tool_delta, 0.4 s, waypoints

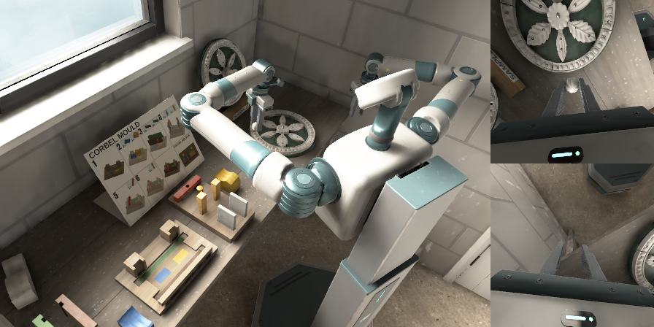R 590 1030 1386, 0 100 0, -97 0 -26, 41. L 115 995 1213, 0 100 -1, 51 -1 -86, 32. Base. Camera 1116, 5 71 70, 100 -7 0

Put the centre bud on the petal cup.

R500500500 L631486530501500501468 B500500500
